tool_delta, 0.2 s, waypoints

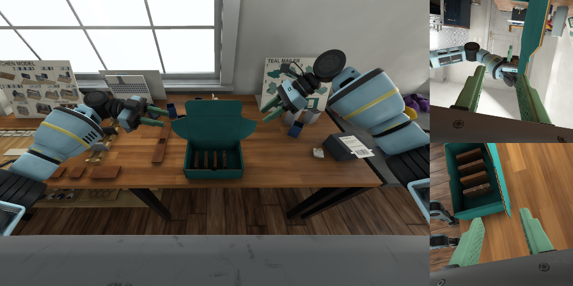R 184 331 413, -62 79 1, 4 2 100, 46. L -180 325 383, 98 18 -12, 14 -10 98, 40. Base. Head 0 50. Camera 1361, 0 77 64, 100 0 0

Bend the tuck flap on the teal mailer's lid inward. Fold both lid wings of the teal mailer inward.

R503506500501502496500 L494538501487482488500 B500500500
